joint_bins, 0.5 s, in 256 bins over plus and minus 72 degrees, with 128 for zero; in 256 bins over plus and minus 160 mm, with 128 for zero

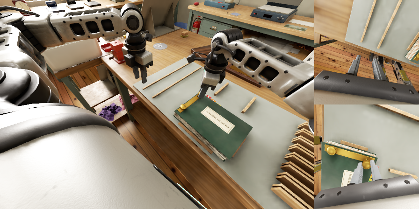R joints 83 -10 -84 53 -100 91 -45, 483 103 83, 0 1 -100, 95 31 0, 22. L joints 86 79 -83 119 91 -93 -144, 361 342 122, 0 0 -100, -7 -100 0, 35. Torso joints 426. Base. Head 38 52. Camera 99 46 432, 49 38 -79, 62 -79 0

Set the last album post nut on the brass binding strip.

127 125 127 125 127 127 128 0 128 128 128 128 128 128 128 81 128 128 128 128 128 128
